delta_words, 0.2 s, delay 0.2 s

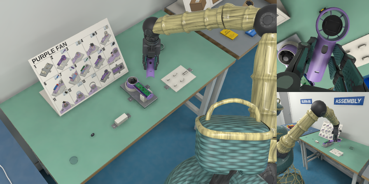R 63 1081 1003, 0 100 0, 100 0 -2, 37. Base. Camera 1189, 0 79 61, 100 0 0

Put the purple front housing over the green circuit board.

R left 34 up 13 near 69 ccw 28 close 7 B500500500
